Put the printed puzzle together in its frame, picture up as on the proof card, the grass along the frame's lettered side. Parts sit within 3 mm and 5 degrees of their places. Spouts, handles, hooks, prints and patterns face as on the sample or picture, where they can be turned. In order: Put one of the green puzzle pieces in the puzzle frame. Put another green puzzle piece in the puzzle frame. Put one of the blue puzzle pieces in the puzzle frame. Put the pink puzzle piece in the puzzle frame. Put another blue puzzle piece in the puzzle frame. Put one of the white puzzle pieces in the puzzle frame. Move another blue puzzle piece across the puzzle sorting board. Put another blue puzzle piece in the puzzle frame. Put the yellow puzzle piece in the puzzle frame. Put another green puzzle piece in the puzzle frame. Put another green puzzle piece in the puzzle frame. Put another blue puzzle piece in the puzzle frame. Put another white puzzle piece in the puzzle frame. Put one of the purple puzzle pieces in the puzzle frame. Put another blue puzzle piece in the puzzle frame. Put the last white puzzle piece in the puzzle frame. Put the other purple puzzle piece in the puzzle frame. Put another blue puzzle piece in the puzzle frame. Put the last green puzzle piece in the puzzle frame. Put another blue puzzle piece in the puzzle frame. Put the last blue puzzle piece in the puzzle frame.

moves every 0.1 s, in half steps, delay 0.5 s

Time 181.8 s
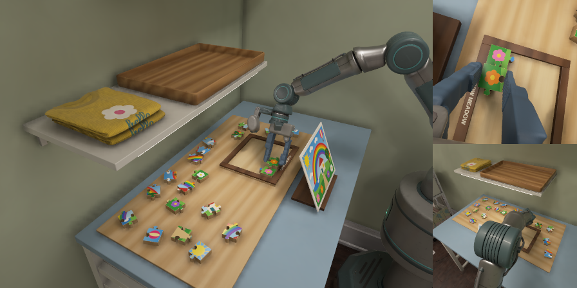C532 R547662474474588460415500553044e642559468

hold
hold
hold
R503496501500498500513
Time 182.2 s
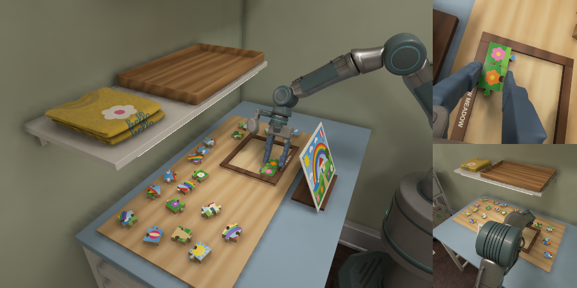C532 R547664474474588460415500553044e640560469

hold
R503498501500500500500
hold
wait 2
R502492499
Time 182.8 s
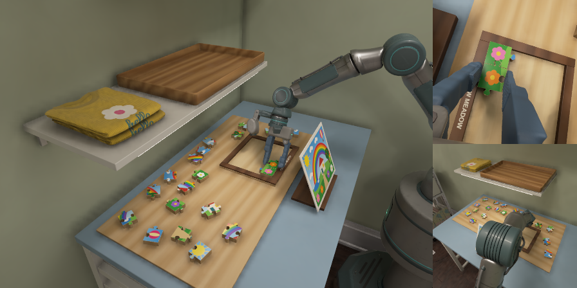C532 R547664474474588459415500553046e640560469

R502484499
R500476500
R501468502
R506462517501506497500
R512458546503516489500
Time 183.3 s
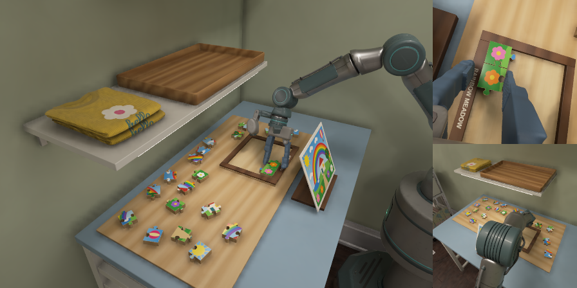C532 R547664474474588459415500553057e640560469

R519462585506530480500
R526468622509544471500
R531478643514554467500
R533488652515558467500
